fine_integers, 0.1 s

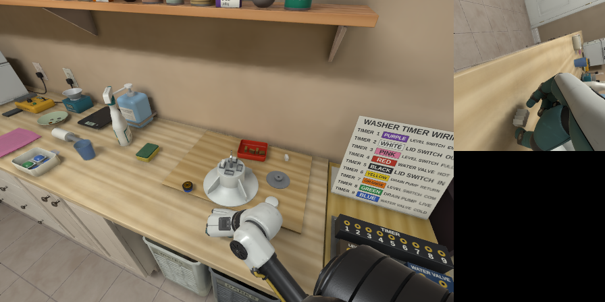R 347 -231 923, 39 -28 -88, 58 82 0, 22, tips 15 21 124, 15 73 125, 6 43 74, -10 40 66, -21 39 59. Base. Head -35 40. Camera 61 -52 1537, 63 -44 -65, -57 -82 0
34699,-23070,92295,8050,25400,-2084,2173,1512,2136,12394,1533,7295,12516,581,4324,7429,-1022,4002,6594,-2121,3943,5944,0,0,0,-6111,6966

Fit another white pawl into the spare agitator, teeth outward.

34685,-23130,92001,8042,25394,-2078,1564,1512,2526,12394,1533,6907,12516,571,4327,7443,-1027,4040,6566,-2087,3948,5954,-21,0,-3,-6106,6969
